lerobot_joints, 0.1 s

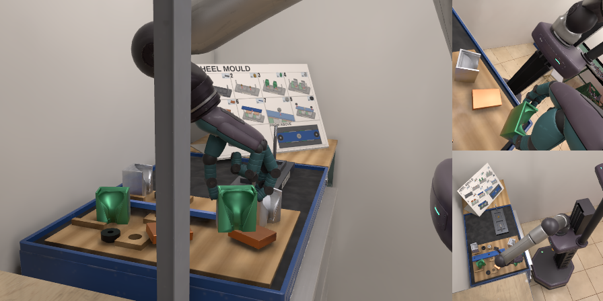R joints -43 44 -28 81 13 95 166, 445 159 132, 0 0 -100, -90 -44 0, 52, tips 15 13 125, 24 80 125, 7 80 125, -10 40 58, -21 40 54. Torso joints 810. Base. Camera 253 762 357, 32 -91 -25, -94 -34 3
{"j1.pos": -42.9, "j2.pos": 44.3, "j3.pos": -28.3, "j4.pos": 81.4, "j5.pos": 12.9, "j6.pos": 95.5, "j7.pos": 166.3, "grip.pos": 54, "thumb_x.pos": 15.1, "thumb_y.pos": 13.0, "thumb_z.pos": 124.5, "index_x.pos": 24.2, "index_y.pos": 79.8, "index_z.pos": 125.2, "middle_x.pos": 6.7, "middle_y.pos": 80.2, "middle_z.pos": 124.9, "ring_x.pos": -9.7, "ring_y.pos": 40.1, "ring_z.pos": 58.5, "little_x.pos": -21.3, "little_y.pos": 40.1, "little_z.pos": 53.6, "t1.pos": 810.3, "forward.pos": 0.0, "left.pos": 0.0, "turn_left.pos": 0.0}

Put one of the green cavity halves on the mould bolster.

{"j1.pos": -42.8, "j2.pos": 37.4, "j3.pos": -29.2, "j4.pos": 83.7, "j5.pos": 2.2, "j6.pos": 96.7, "j7.pos": 154.1, "grip.pos": 39, "thumb_x.pos": 18.0, "thumb_y.pos": 47.8, "thumb_z.pos": 116.3, "index_x.pos": 22.6, "index_y.pos": 62.3, "index_z.pos": 122.2, "middle_x.pos": 6.1, "middle_y.pos": 63.6, "middle_z.pos": 120.9, "ring_x.pos": -9.7, "ring_y.pos": 40.9, "ring_z.pos": 56.8, "little_x.pos": -21.2, "little_y.pos": 40.8, "little_z.pos": 52.7, "t1.pos": 810.4, "forward.pos": 0.0, "left.pos": 0.0, "turn_left.pos": 0.0}
